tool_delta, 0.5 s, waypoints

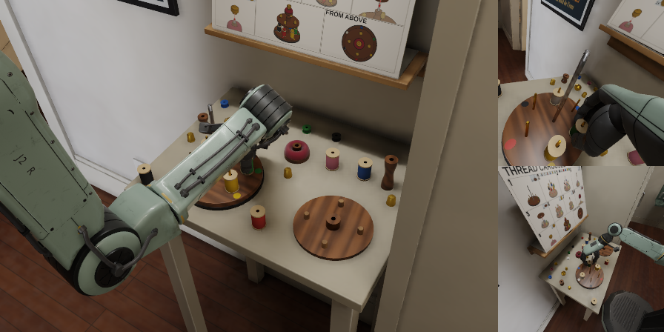R -64 742 774, -16 99 1, 5 0 100, 21, tips 19 36 148, 30 75 150, 7 76 150, -13 51 67. Camera 800, -5 70 71, 100 8 0

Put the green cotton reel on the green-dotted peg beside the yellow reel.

R499500504500500500504t500498500i500501500m500501500r500500500
